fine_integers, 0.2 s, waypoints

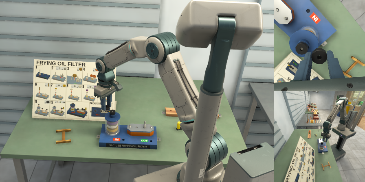R 582 176 209, 0 0 -100, -43 90 0, 27. Base. Camera -546 566 1060, 76 -37 -54, -41 -91 4
58244,17625,20945,7006,-30622,58,2686,0,0,0

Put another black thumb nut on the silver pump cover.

58363,17614,20872,6998,-30603,52,1892,-2998,6,-47
